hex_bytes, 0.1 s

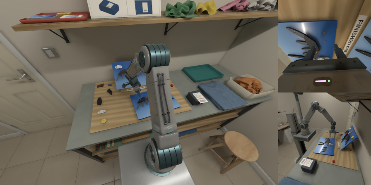R -11 624 578, 22 97 9, -38 0 93, 64. Base. Head -14 47. Camera 1543, 0 73 68, 100 0 0

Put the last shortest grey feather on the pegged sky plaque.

8F48EA7C47DB7D37736B4800800800800800
